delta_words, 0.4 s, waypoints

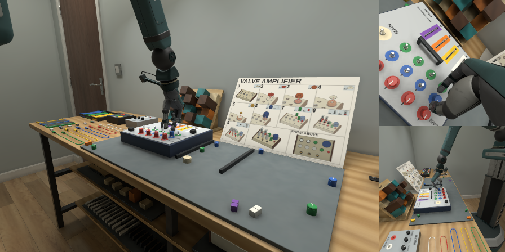R -74 168 702, -19 94 -28, 53 34 78, 11, tips 15 28 124, 15 66 125, 7 43 74. Base. Camera 266, 0 23 97, 100 1 0

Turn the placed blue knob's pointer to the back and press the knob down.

R up 5 tipaway 0 open 1t500501500i500500500m500500500 B500500500
